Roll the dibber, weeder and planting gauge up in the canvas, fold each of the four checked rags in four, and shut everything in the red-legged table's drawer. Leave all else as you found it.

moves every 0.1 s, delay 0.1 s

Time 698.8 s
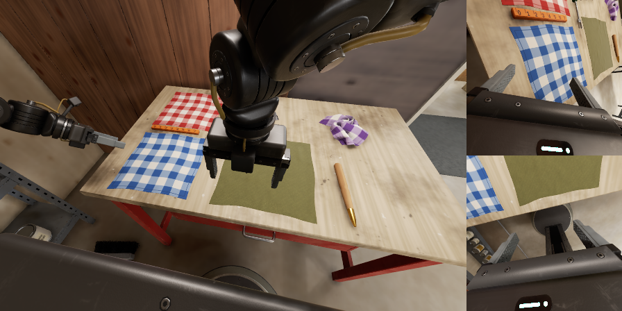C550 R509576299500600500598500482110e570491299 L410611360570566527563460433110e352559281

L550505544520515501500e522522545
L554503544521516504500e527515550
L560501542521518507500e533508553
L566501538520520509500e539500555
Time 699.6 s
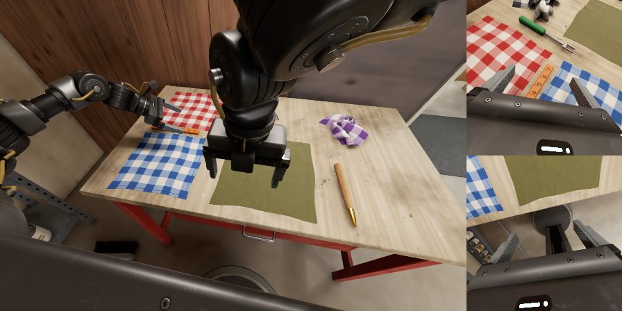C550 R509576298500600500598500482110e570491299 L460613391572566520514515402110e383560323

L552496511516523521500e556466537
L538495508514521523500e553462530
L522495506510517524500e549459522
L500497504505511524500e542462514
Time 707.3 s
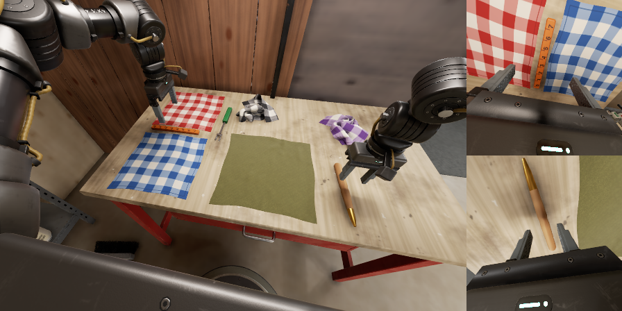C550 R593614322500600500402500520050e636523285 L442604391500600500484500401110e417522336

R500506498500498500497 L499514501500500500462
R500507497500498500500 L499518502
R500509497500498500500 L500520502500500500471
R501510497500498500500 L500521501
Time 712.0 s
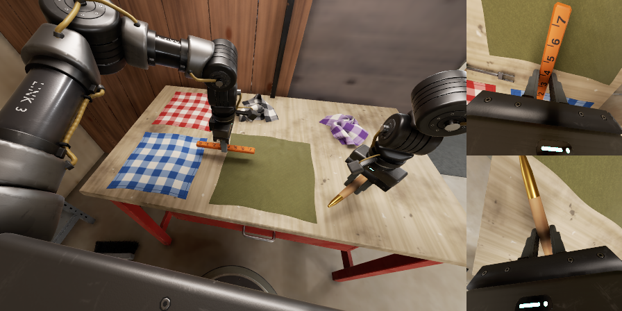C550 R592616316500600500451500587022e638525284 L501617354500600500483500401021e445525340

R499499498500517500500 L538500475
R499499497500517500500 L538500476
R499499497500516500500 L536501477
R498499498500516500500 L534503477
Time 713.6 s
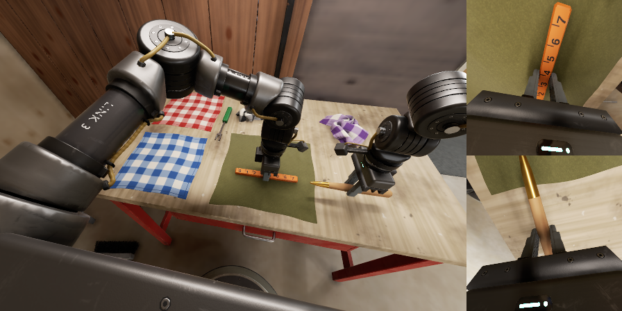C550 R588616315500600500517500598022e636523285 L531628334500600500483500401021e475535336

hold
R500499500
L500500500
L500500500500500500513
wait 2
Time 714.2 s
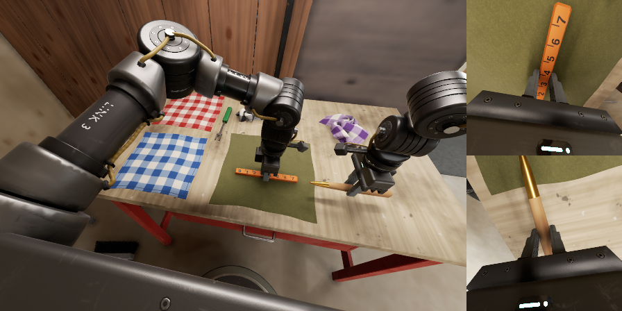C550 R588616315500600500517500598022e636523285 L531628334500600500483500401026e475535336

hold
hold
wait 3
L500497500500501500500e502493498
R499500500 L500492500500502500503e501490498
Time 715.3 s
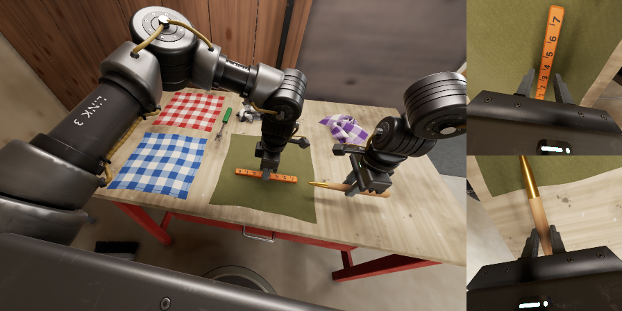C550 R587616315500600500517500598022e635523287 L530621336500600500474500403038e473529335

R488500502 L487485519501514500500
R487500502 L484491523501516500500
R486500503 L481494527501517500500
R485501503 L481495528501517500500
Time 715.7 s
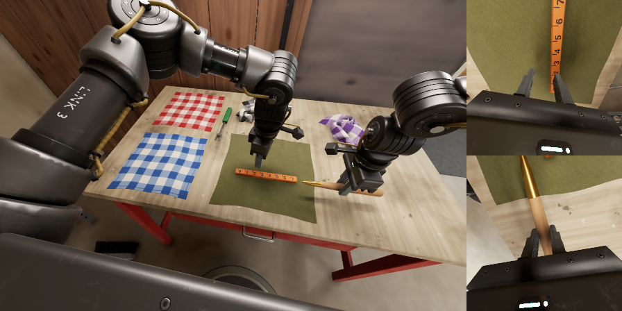C550 R582617316500600500517500598022e631523290 L524616345500600502453501412038e467524336

R485500503 L481496529501517500500
R485500502 L481496529502518500500
R485500502 L481495529502518501500
R485501502 L480495529502517501500
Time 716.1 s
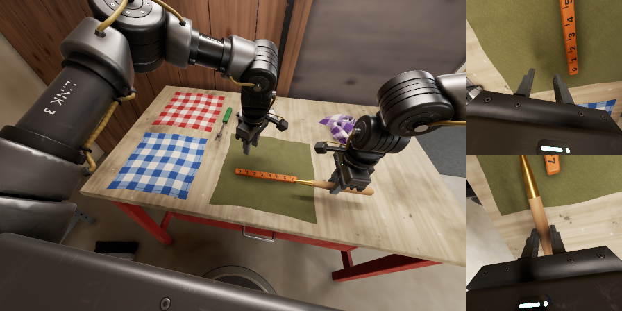C550 R576617317500600500517500598022e627523295 L516615357500600503433503426038e462522337

R485501503 L481496528501517500500e490492499
R485501503e487497509 L481496528502518500500
R484500503 L480495529502518501500
R484500503 L480496529502518501500
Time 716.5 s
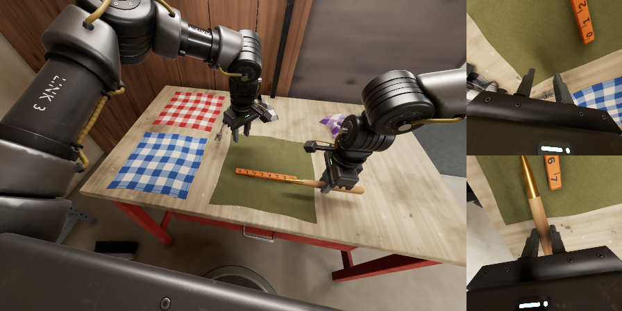C550 R569617318500600500517500598022e621522299 L508613368501600505416503445038e458518336

R482501503 L482497530502518501500
R479501504 L484497530502517501500e496504502
R473502505 L485499531502517501500e497511504
R467504505 L486502532502517501500e499516505
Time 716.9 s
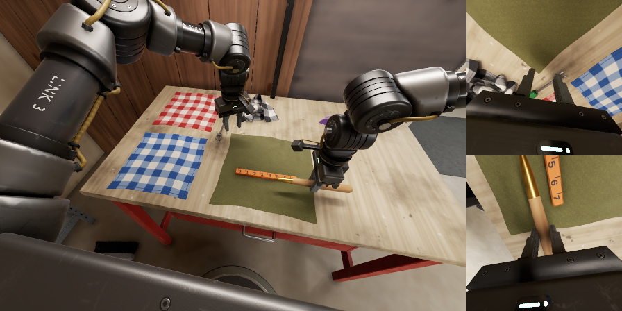C550 R560618320500600500517500598022e613522304 L501612381501600507405503468038e456520337

R462505506 L488503533503518501500e505516505
R459505508 L490504534503518501500e507517504
R458505508 L491504534503517501500e512521504
R458506507 L492505532503516502500e514522502
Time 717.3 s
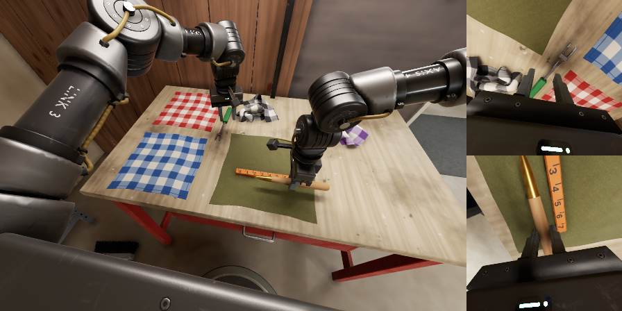C550 R544620323500600500517500598022e598524311 L497613395502599510400503492038e459528339

R463507506 L493504528503515502500e515521501
R469507505 L494503524503513501500e516519500
R479509503 L496502517502508501500e512515500
R488511502 L498501510502505501500e509509499
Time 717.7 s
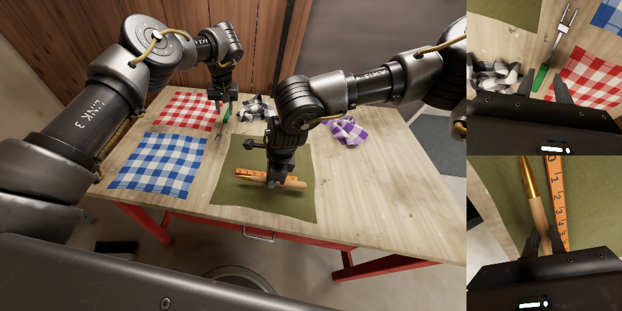C550 R531623325500600500517500598022e585527315 L495615405502599513401501510038e465535339

R495511501 Le504506500
R498509500
R499507500
R500505500 L500500500
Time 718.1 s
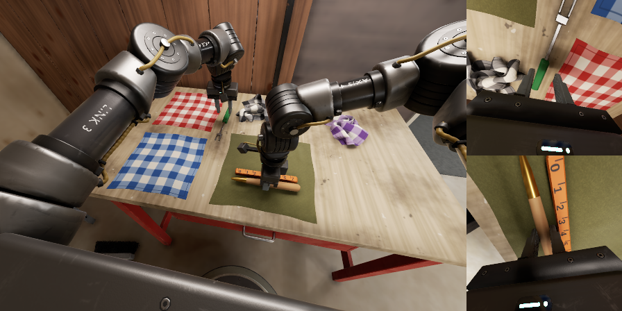C550 R530627325500600500517500598022e583530316 L494615406502599514401500512038e466537339

hold
hold
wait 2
R500499500500500500510
R500500500500500500506
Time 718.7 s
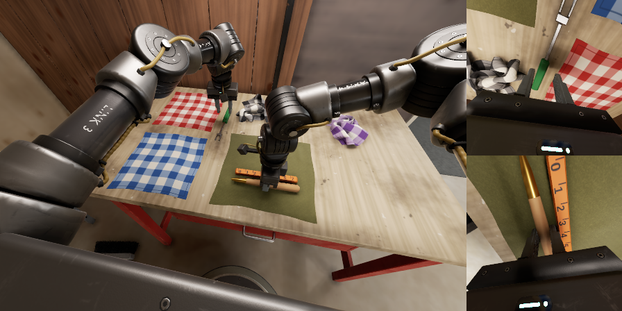C550 R530628325500600500517500598022e584531317 L494615406502599514401500512038e467537339

hold
hold
hold
hold
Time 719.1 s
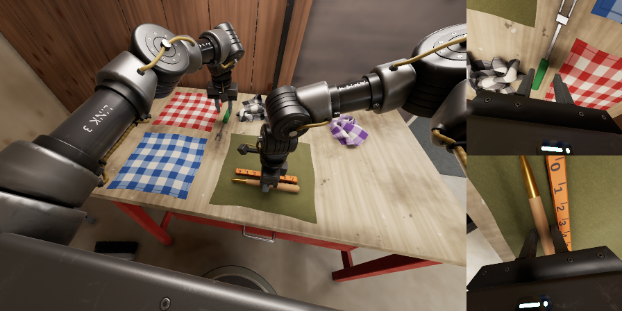C550 R530628325500600500517500598028e584531317 L494615406502599514401500512038e467537339

R500497499 L500502500500501500500
R500495499 L500504500500502500500
R500491500 L500507500500503500500
R501487500 L501510501500504500500
R502484498 L501512501500505501500
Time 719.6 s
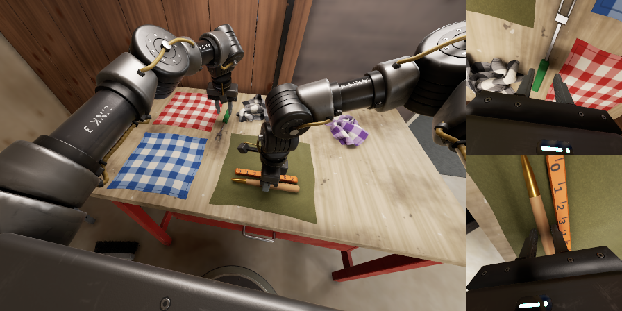C550 R530625325500600500517500598028e584528316 L494617406502599514401500515038e467539339

R505483497500500500503 L501513501500505501500
R512485493 L501513501500504501500
R520488490500501500505 L501512501500503500500
R527491486e527489490 L501510501500502500500
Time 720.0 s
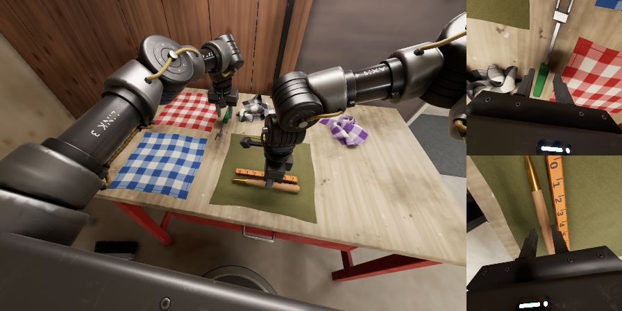C550 R533619323500600500517500598033e590524314 L495623407502599513402499521038e469543339

R532493483500500500504e531490488 L500508501
R534495482e533493487 L501508501
R535495482500500500503e534495485 L500508501
R532496483 L501507501
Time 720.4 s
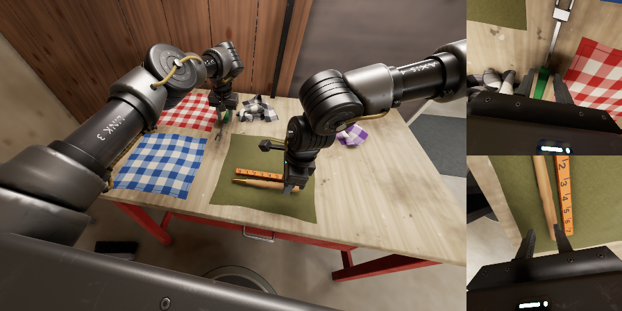C550 R546616317500600501518499598040e603521308 L495626407502599513403499523038e470546339

R527496485 L500506501
R519497489 L500504501
R512498493 L499503500
R506500497
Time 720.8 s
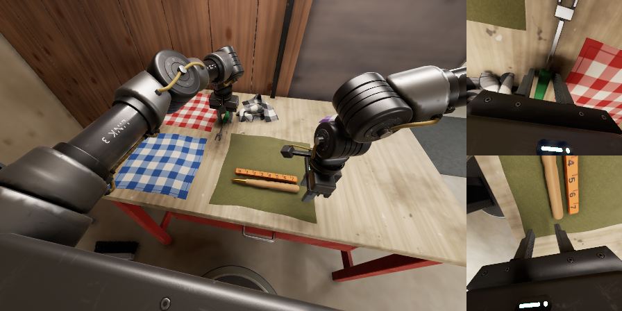C550 R556615311500600501518499598040e612520304 L495628407502599513403499523038e470548339

hold
R500500500
hold
L500500500
L500500500500500500474
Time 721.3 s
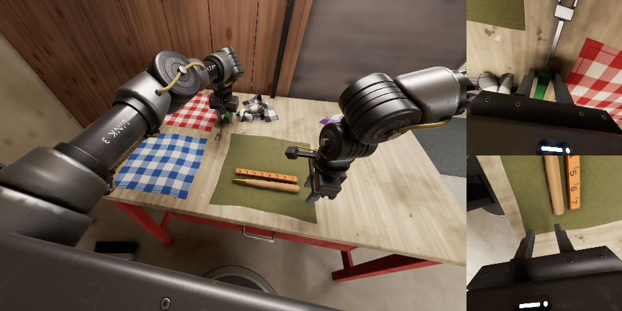C550 R557615311500600500518500598040e612520303 L495629407502599513403499523038e470548339

hold
hold
hold
hold
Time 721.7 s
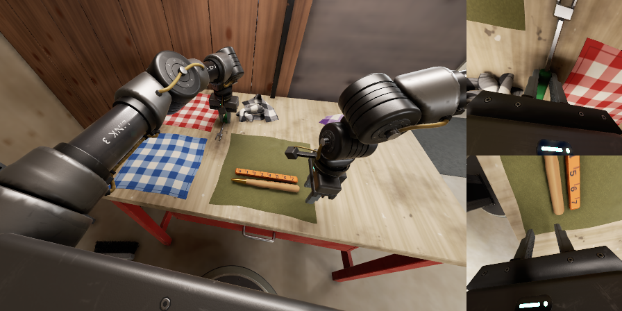C550 R557615311500600500518500598040e612520303 L495629407502599513403499523021e470548339

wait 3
R500500499 L500497500
R501500498 L500493499
R503500497 L499487498501499500500
R505500495 L499482496500497500500
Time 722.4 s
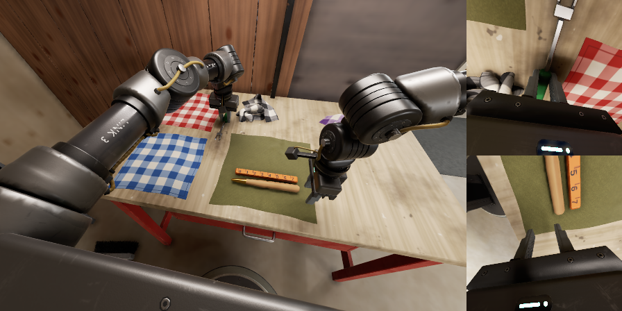C550 R558615310500600500518500598040e613520303 L495626407502599514402499522021e469545339

R506499494 L500478494500496499500
R506499494 L502478491500494499500
R506500494 L504481488500491500500
R505500495 L506486483499489500500
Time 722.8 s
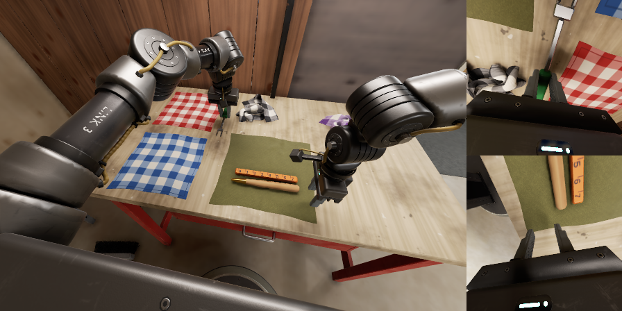C550 R560615308500600500518500598040e615520302 L496618404502599514401500513021e465537340

R504500495 L509491478499486500500
R504500496 L510494475499484500500
R503500496 L511496473499483500500
R503500496 L512497472499483500500
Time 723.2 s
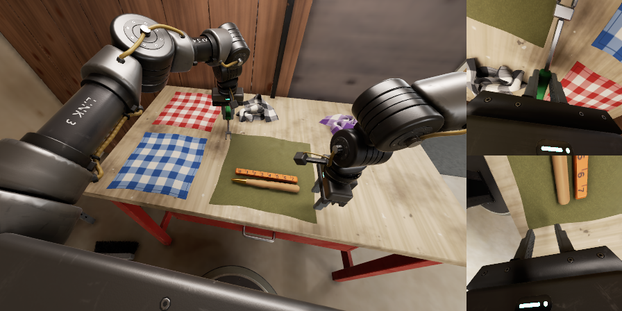C550 R562615306500600500518500598040e617520301 L499615394499599513400500492021e461533340

R503500496 L513498471499483500500e499489498
R503500497 L512498472500483500500e502486497
R503499497 L511498472500482501500e505487496
R504499496 L511498472500481500500e506488496
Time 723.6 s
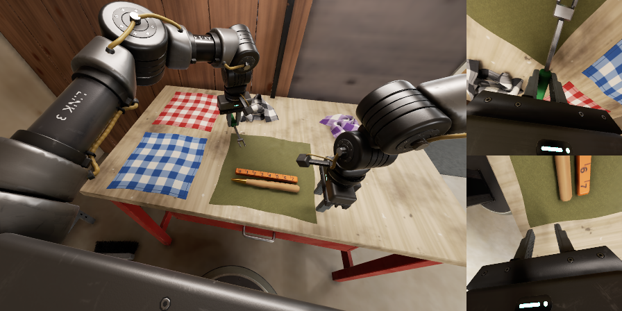C550 R563615305500600500518500598040e618520300 L504614383495599512406499467021e461529339

R504500496 L512498472500482500500e508488495
R503500496 L512499472500482500500e509489495
R502500497 L513499471500482500500e510491495
L512500472500482500500e510494496
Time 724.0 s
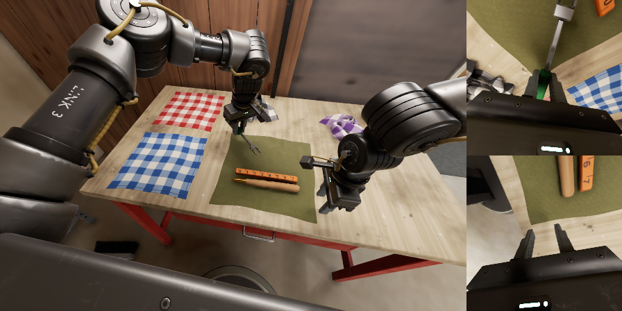C550 R565615303500600501518500598040e620520299 L509614371492599511417499444021e464524337

R501500499 L512502472499482500500e511496496
L513503473499482500500e511496495
L513503473500482500500e510499496
L513502472500483500500e511499496
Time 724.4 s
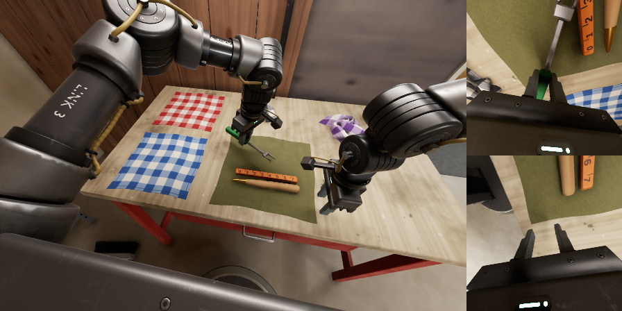C550 R565615303500600500518500598040e620520299 L515615360489599508434499425021e468523335

L512502473500483500500e512497495
L513503472500482500500e513497494
L513504472500482500500e513497494
L513503472499482500500e514498494
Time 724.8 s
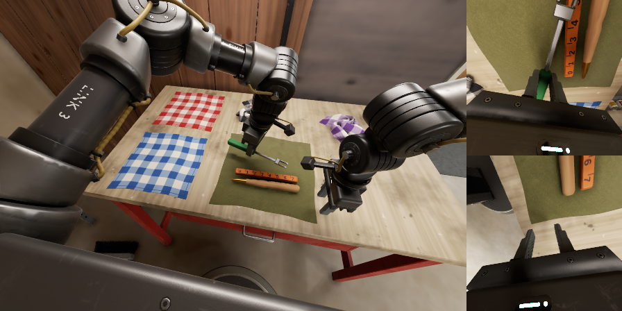C550 R565615303500600500518500598040e620520299 L520616348488599506455500411021e474522333

L512503474499483500500e513500495
L511504475500484500500
L509506479500486500500
L507508484500490501500
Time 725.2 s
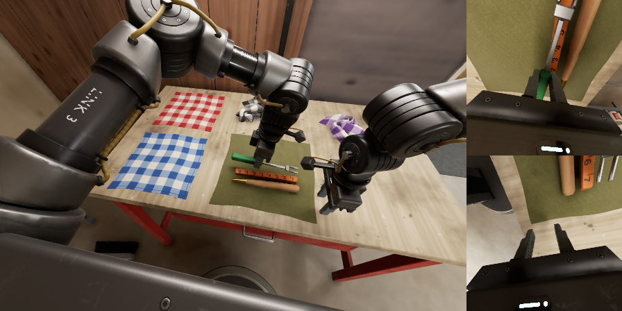C550 R565615303500600500518500598040e620520299 L525618338487599502477499403021e478524332

L505510490500494501500
L503511495500497500500
L501511498
L500510499
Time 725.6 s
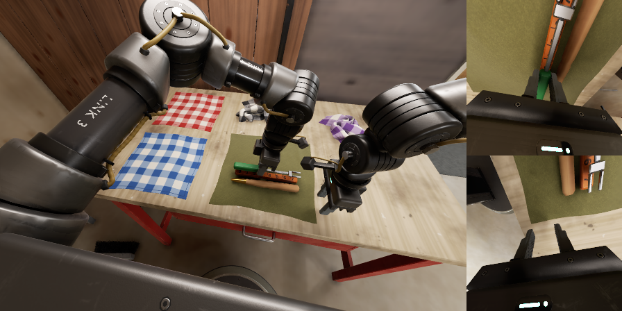C550 R565615303500600500518500598040e620520299 L526623335486599501483499402021e480527332

L500507499
L500504500
L500502500
hold
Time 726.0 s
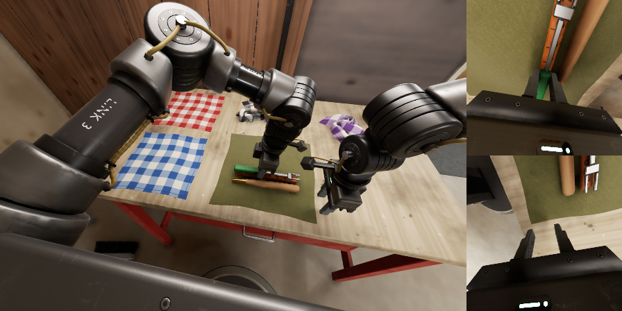C550 R565615303500600500518500598040e620520299 L526625335486599501482499402021e481529332

hold
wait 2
L500500500500500500510
L500500500500500500509
hold
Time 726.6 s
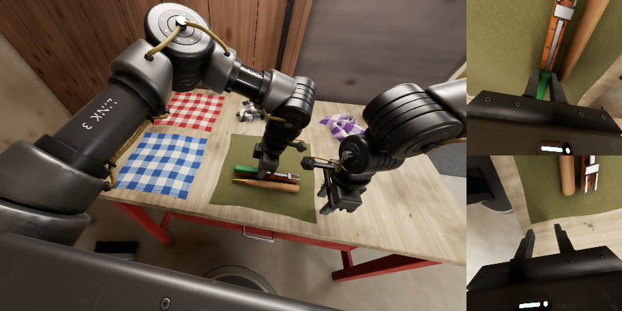C550 R565615303500600500518500598040e620520299 L526625335486599502482499402022e481529332

hold
hold
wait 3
R499500500500499500500 L500497500
R499500500500497500500 L500493499500500500503
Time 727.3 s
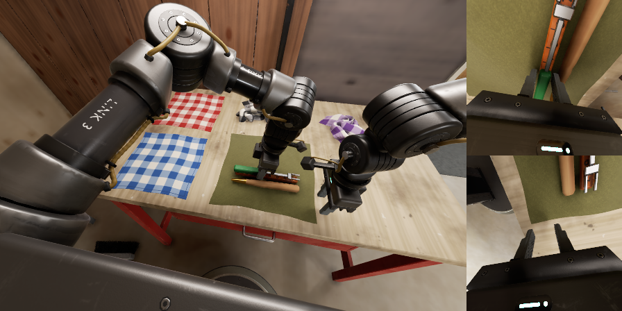C550 R565615303500600500517500598040e620520299 L526625335486599501482499402030e481529332

R499500499500494500500 L500488499500502500500
R499500499500492500503 L500485499500503499505
R498500499500489500500 L498484498500505498500
R497500500500487500500 L496485497499508498500
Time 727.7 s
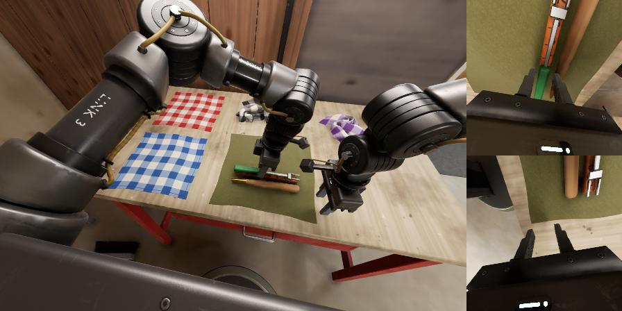C550 R564615303500600500506500600043e619520299 L526619335488599502478499402035e479525332

R497501499500486500500e496497501 L492490495498512499500
R497502499500485500500 L489495493498515499503
R497502499500485500500 L487498492498516499500e487491502
R497501500500485500500 L487499492498516499500
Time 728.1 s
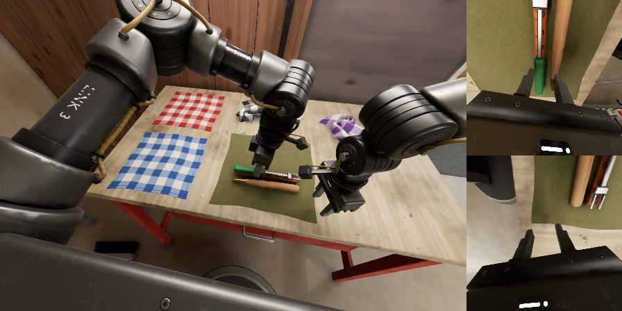C550 R563616303500600500485500599043e618520300 L522616332490599502460498409038e474521333

R497501500500484500500 L486499492498517498500
R497502500500484499503 L486500492498517498503
R497502499500484499500 L486500492498517499500
R497502499500485500500 L485500492498517499500
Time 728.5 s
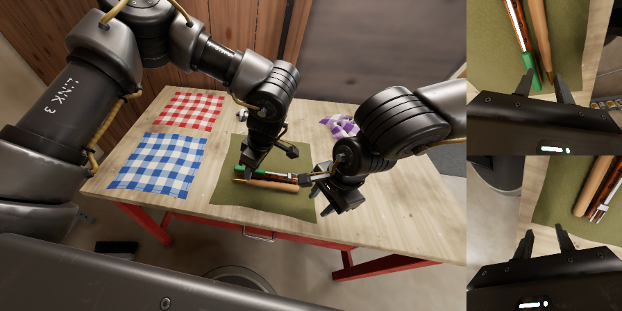C550 R562616303500600500463500593046e617521301 L517616329492600501439496421041e467519334

R497502499500485500500 L485500491498517499500
R497502500500484500500 L486500491499517498504
R497501500500484500500 L486500492499517498500
R497501500500484500500 L486500492499517499500
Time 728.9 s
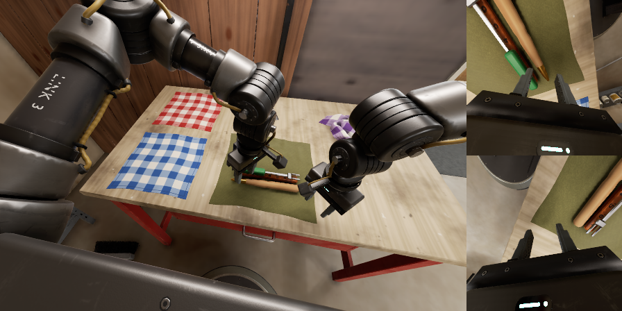C550 R561617302500600500443500582046e616522302 L510616325495600501421497439045e461518335

R497502499500484500503 L486500492499517499500e488494500
R497502499500485500500 L486499491499517499503
R497502499500485500500 L486499491499517498500
R497502499500484500500 L487500491499517498500
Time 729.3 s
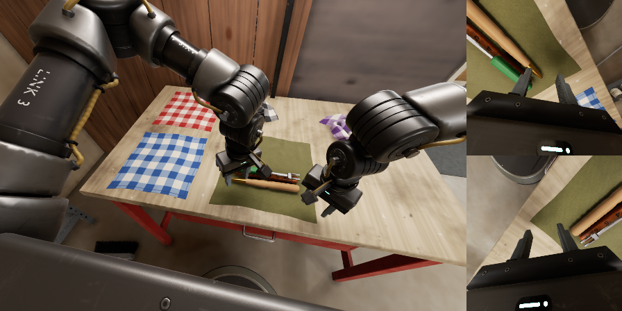C550 R559618302500600500426500568049e614523303 L505616322497600501408498460048e455515336

R496502499500484500500 L487501492499518498500
R496503500500484500500 L488502492499518499500
R496504500500484500500e495501504 L489505491499517500500
R496506499500484500500e494502504 L491508490499517500500
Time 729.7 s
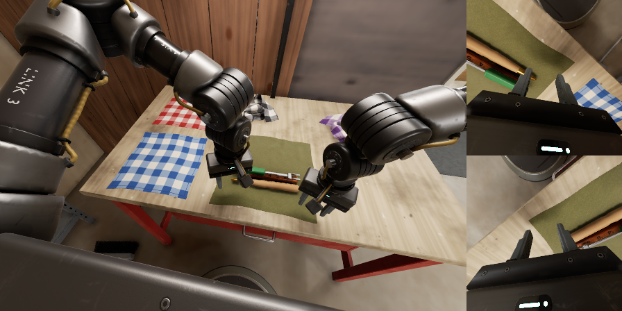C550 R558619302500600500413500549049e613524305 L500617318499600500401499484048e451516337

R495507499500483500500 L493510490500517499500
R495508499500483500500 L494511491500516500500
R495507500500485500500 L495511492500515500500
R496506499500488500500 L496510492500513500500
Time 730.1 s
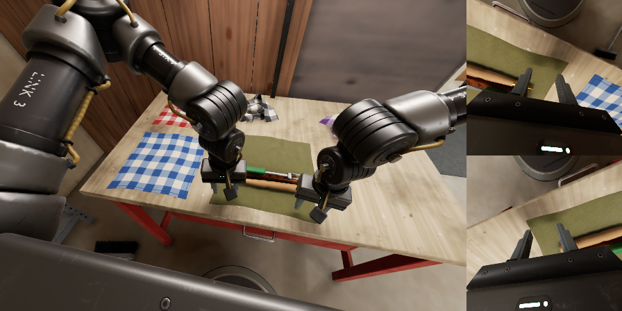C550 R556622302500600500404500527049e610527307 L497621315500600500400500507048e451519338

R498504499500491500500 L497507494500509500500
R498503499500494500500 L498504496500506500500
R499502500500497500500
hold
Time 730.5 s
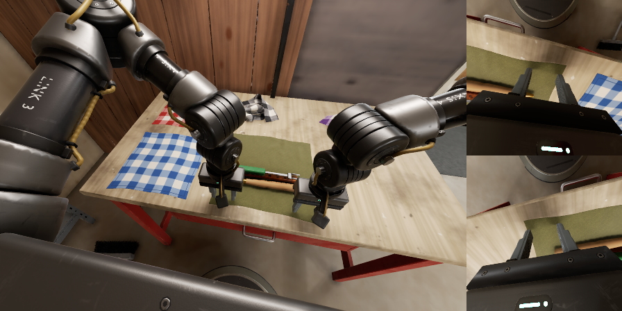C550 R555623302500600500402500518049e609528308 L496623313500600500402500517048e452521338

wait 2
R500500499 L500501499
R500502498500501500500 L500502499500499500503
R499504497500503500500 L499505498500498500500
R499506497500503500503 L499506498500497500500
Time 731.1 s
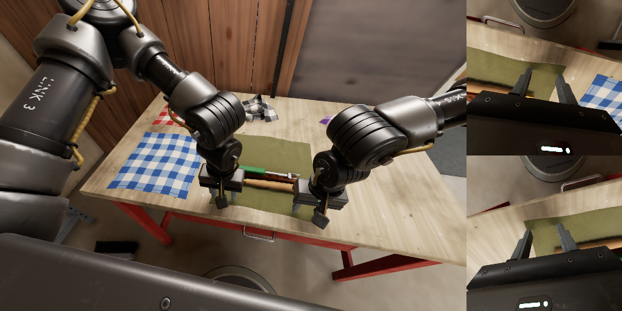C550 R555624301500600500402500519049e609529308 L496624313500600500401500516051e452522339

R499507497500503500500 L499507497500496500500
R499507497500503500500 L500507497500496500500e506503500
R499505497500503500500 L500505497
R499503498 L500503499500499500500
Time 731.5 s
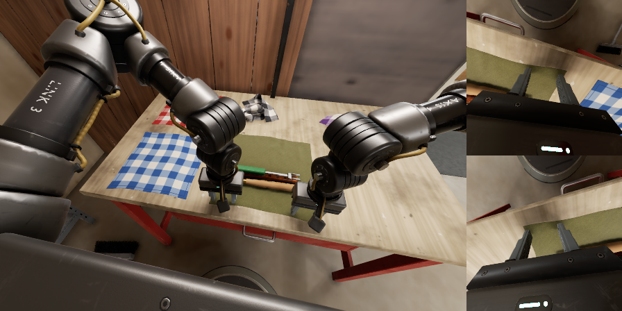C550 R555627300500600500403500523052e608532309 L496627311500600500401500511051e454523339

L499501499500499500500
hold
L500500500
hold
